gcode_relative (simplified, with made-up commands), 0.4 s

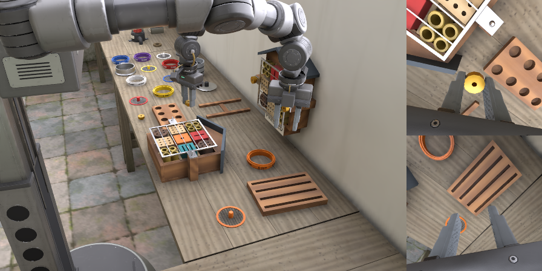R 662 -196 1049, 0 0 -100, 85 -52 0, 40. L 461 193 947, 0 0 -100, -54 84 0, 26. Base. Camera 231 -1013 1585, 19 82 -54, 97 -23 0

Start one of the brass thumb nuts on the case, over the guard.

T2 G91 G1 X-13.5 Y-92.9 Z-0.8 A-0.3 B0.2 C-9.6 S0.0
